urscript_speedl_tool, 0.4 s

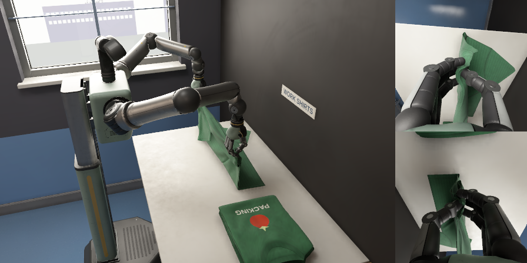R 158 864 1317, 0 100 -1, -96 0 -27, 2, tips 0 -6 142, 23 2 142, 0 14 146, -23 6 144. L -12 863 1894, 0 100 -1, 96 1 27, 2, tips 0 7 142, 23 -2 143, 0 -13 147, -23 -4 144. Base. Camera 1874, -1 49 87, 100 2 0

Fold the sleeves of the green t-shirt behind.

speedl(in_tool([0.002, -0.077, -0.068, 0.02, 0.01, 0.00]), a=5) # right
rq_move(255) # right
set_thumb([0.000, 0.000, 0.000]) # right
set_index([0.000, 0.000, 0.000]) # right
set_middle([0.000, 0.000, 0.000]) # right
set_ring([0.000, 0.000, 0.000]) # right
speedl(in_tool([0.000, 0.075, -0.067, 0.00, 0.00, 0.00]), a=5) # left
rq_move(255) # left
set_thumb([0.000, 0.000, 0.000]) # left
set_index([0.000, 0.000, 0.000]) # left
set_middle([0.000, 0.000, 0.000]) # left
set_ring([0.000, 0.000, 0.000]) # left
set_base([0.000, 0.000, 0.000])
